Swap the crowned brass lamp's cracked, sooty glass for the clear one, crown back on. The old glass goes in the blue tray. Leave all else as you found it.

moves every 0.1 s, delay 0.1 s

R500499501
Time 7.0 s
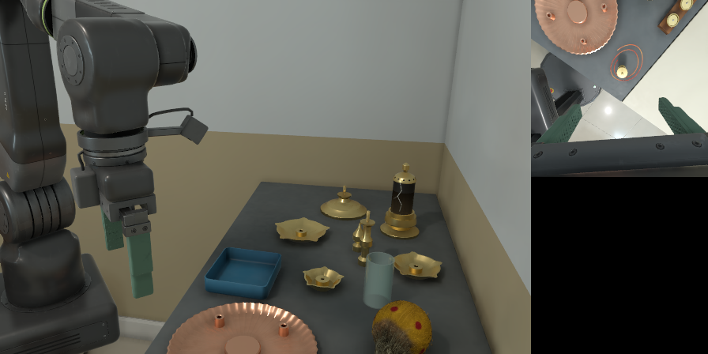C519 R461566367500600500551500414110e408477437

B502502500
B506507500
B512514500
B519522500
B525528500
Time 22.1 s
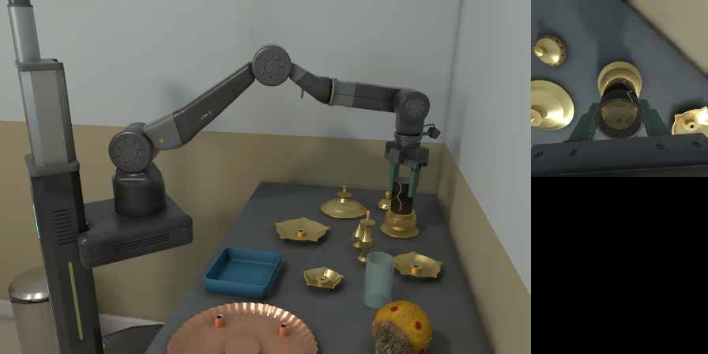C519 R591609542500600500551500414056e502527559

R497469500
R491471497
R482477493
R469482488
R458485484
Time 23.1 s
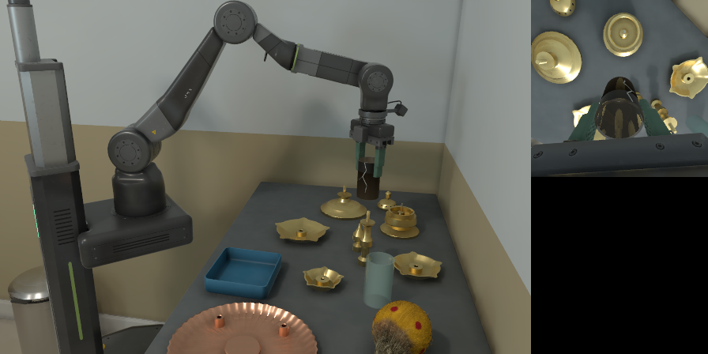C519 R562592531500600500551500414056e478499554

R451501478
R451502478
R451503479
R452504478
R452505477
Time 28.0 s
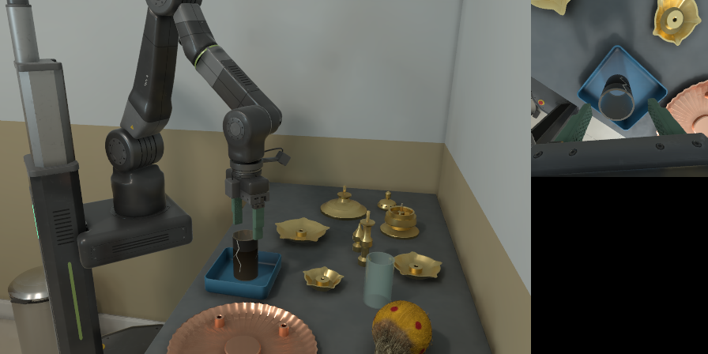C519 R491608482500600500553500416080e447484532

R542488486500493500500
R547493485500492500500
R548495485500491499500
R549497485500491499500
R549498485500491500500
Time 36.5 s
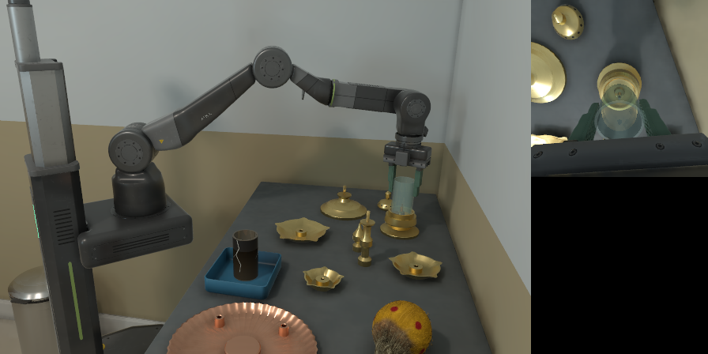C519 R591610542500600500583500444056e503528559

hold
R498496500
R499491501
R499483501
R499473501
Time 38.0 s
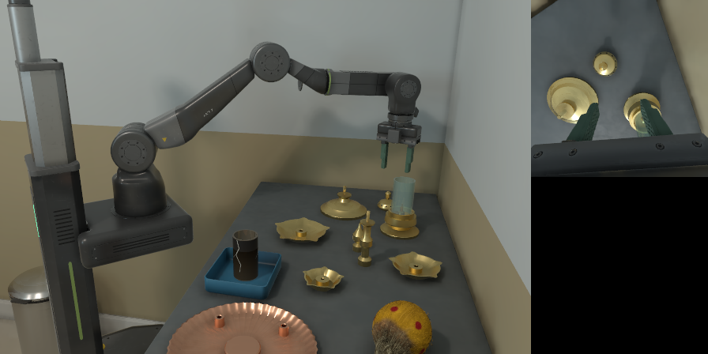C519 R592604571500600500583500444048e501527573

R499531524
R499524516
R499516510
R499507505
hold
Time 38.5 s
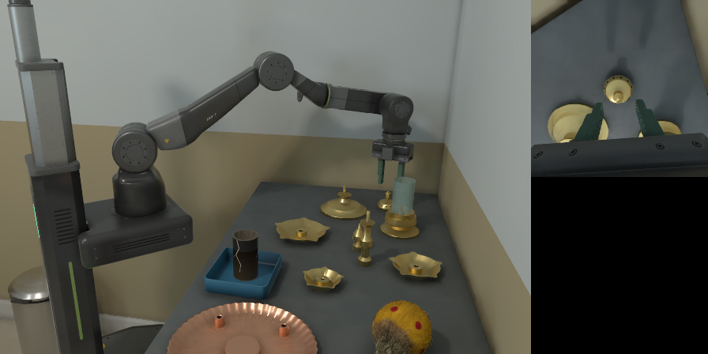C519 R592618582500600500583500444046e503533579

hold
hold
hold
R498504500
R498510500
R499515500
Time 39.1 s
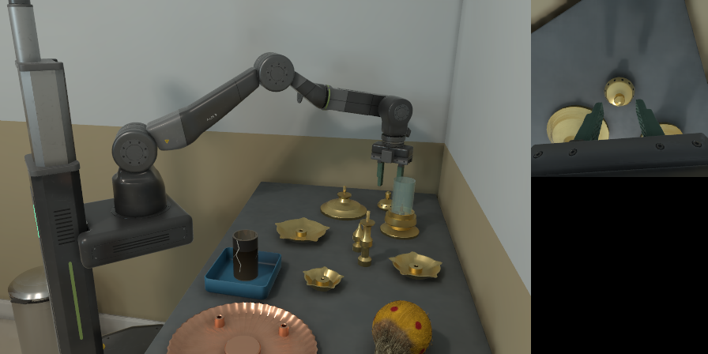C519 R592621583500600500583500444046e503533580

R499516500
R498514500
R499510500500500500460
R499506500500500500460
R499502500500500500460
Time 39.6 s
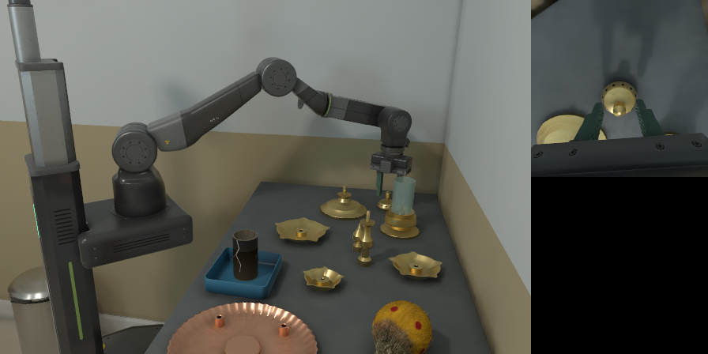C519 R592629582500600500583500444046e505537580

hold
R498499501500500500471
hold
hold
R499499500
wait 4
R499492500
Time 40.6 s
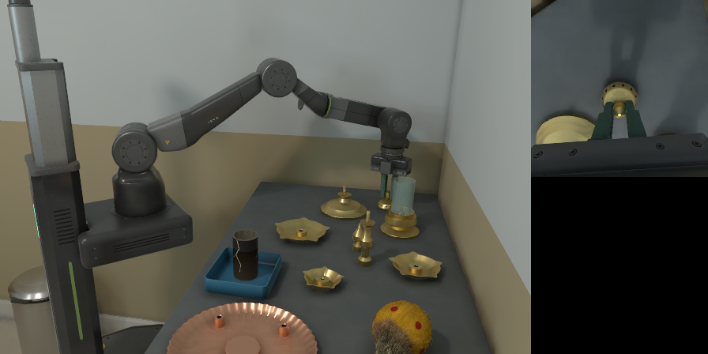C519 R592629583500600500583500444017e505537580

R499483500
R499470498
R499461495
R499455489
R498453484
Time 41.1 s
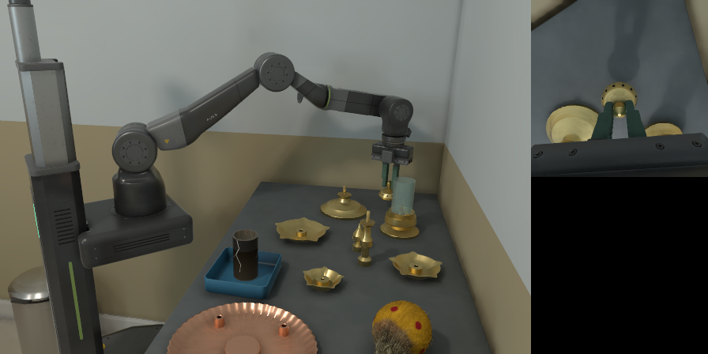C519 R592618581500600500583500444017e503532579

R498454478
R498456473
R498460468
R498464464
R498469461
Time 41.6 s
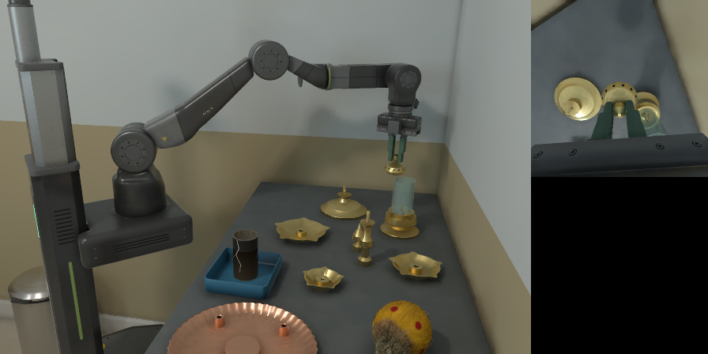C519 R592594568500600500583500444017e500524572

R498476458
R498487459
R498498463
R498505474
R498506485
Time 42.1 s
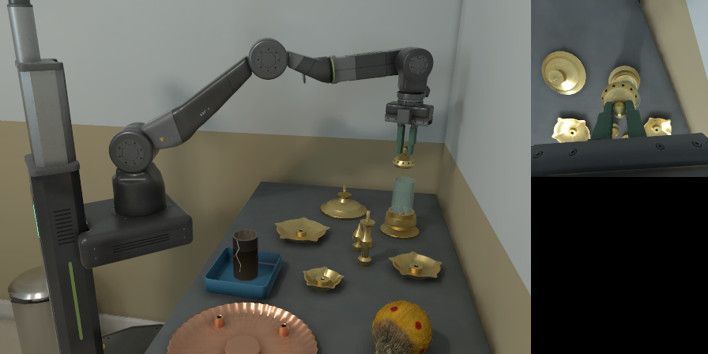C519 R591584548500600500583501444017e500523561

R498504494
hold
R499499500
hold
R498500500
R498505501
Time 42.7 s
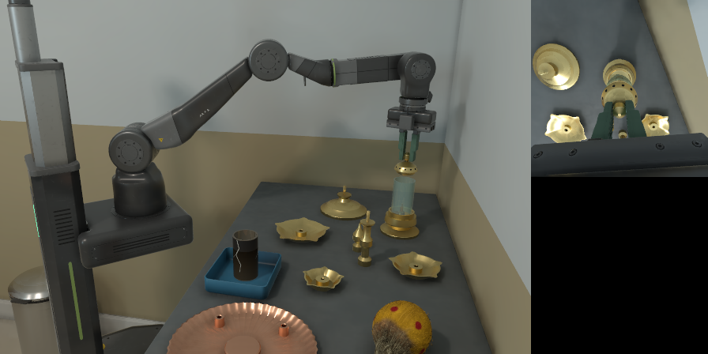C519 R591586542500600500583500444017e500524559

R499509501
R499511501
R499510500
R498508500
R498506500
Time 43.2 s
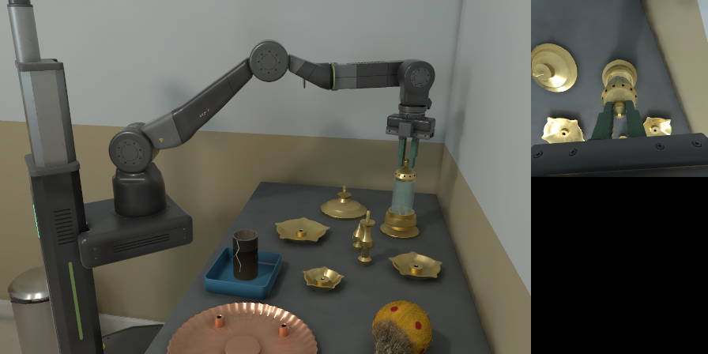C519 R591592542500600500583500444017e500524559

R499504501
R499502501
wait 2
R498500500500500500529
hold
R499499500
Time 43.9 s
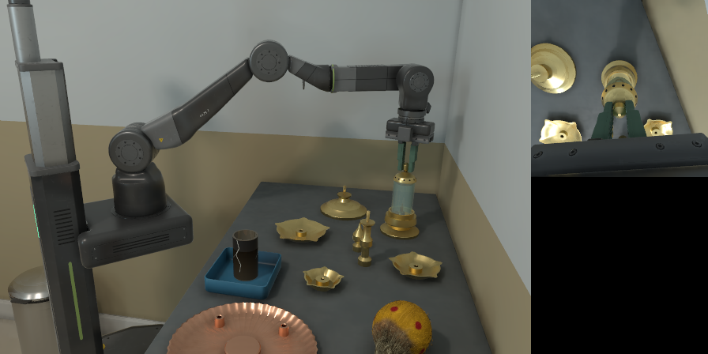C519 R591594542500600500583500444017e500524559

hold
hold
R498497500500500500540
R498490501500500500540
R498482501500500499540
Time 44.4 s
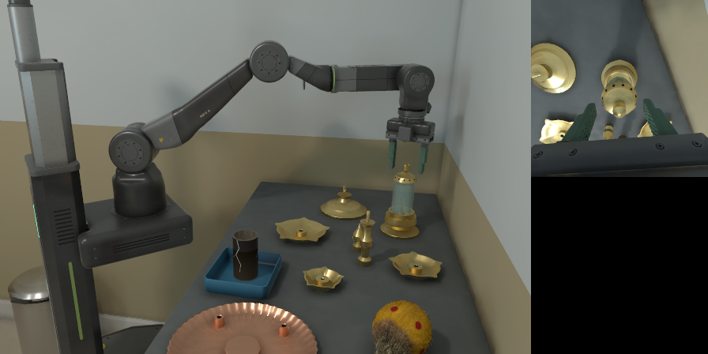C519 R591593542500600500583500444078e501524559

R494474501500500499524
R487469501
R477471502
R470479503
R472488503
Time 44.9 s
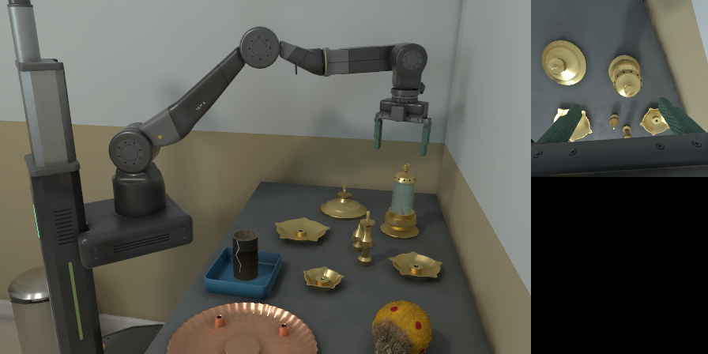C519 R585580543501600500583500444110e494516559

R480495502
R489498501
hold
hold
hold
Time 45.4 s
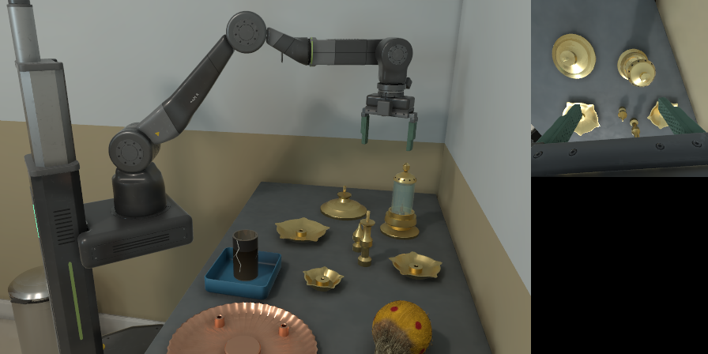C519 R578578543500600500583500444110e487507559

hold
hold
hold
hold
hold
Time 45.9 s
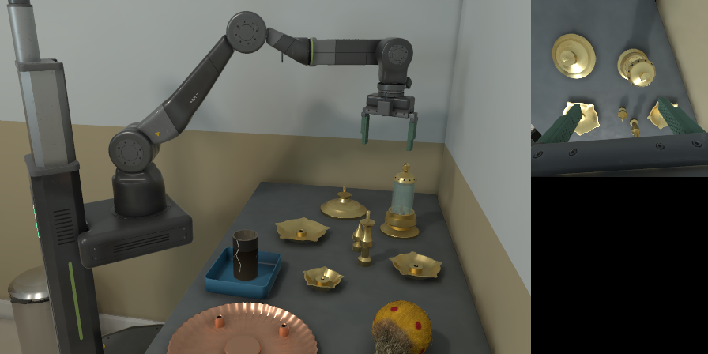C519 R578578543500600500583500444110e487507559

hold
hold
hold
hold
hold
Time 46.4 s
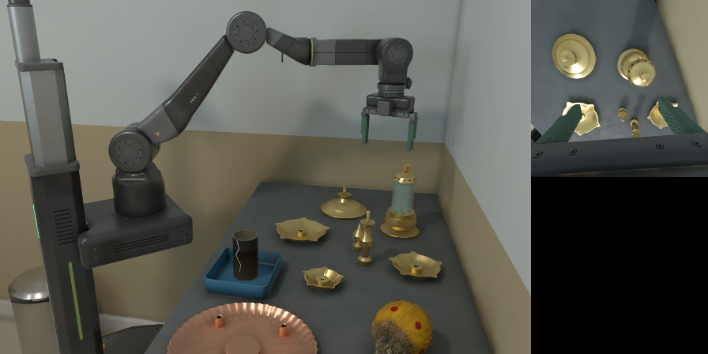C519 R578578543500600500583500444110e487507559

done
